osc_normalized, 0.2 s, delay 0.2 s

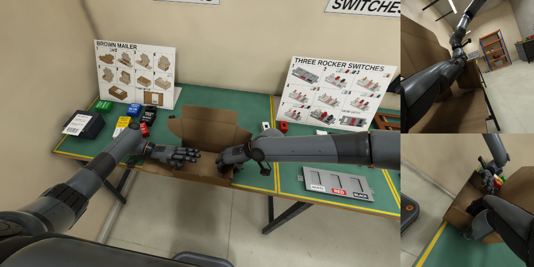R 475 -46 849, -1 -4 -100, 4 100 -4, 34, tips 17 28 124, 26 79 125, 6 78 125, -15 74 122. L 457 155 822, -21 -62 -75, -18 78 -60, 28, tips 58 -103 74, 33 -142 96, 6 -153 101, -22 -146 96. Base. Head 10 52. Camera 121 13 1514, 61 11 -79, 17 -98 0

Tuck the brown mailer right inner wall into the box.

[-0.006, -0.014, -0.006, 0.000, 0.000, 0.000, 0.86, 0.013, 0.125, -0.046, -0.001, -0.081, -0.014, 0.000, -0.042, -0.007, -0.001, 0.001, -0.003, 0.000, 0.000, 0.000, 0.000, 0.000, 0.000, 0.41, 0.000, 0.000, 0.000, 0.000, 0.000, 0.000, 0.000, 0.000, 0.000, 0.000, 0.000, 0.000, 0.000, 0.000, 0.000, 0.000, 0.000]
